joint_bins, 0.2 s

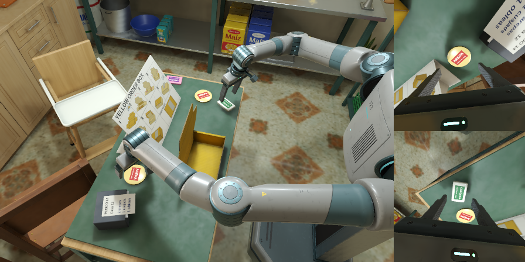R joints 57 53 -58 113 63 -101 86, 583 -345 93, 14 -10 -98, 58 82 0, 78. L joints 83 16 -89 45 86 -64 -1, 878 147 96, 30 -17 -94, 50 87 0, 118. Torso joints 737. Base. Camera 524 606 1004, 13 -60 -79, -97 -24 2

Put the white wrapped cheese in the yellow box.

120 128 125 124 121 137 125 153 128 128 128 128 128 128 128 235 128 128 128 128
